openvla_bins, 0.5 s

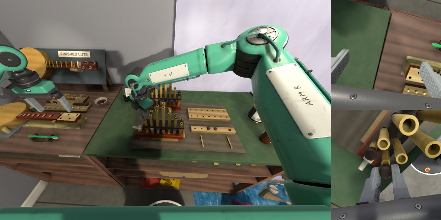R -110 29 574, 0 72 70, 74 47 -48, 18. L -467 -6 470, 0 72 70, -100 0 0, 110. Base. Camera 1526, 0 -72 -70

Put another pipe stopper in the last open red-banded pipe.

128 133 134 128 128 128 0 128 128 128 128 128 128 255 128 128 128
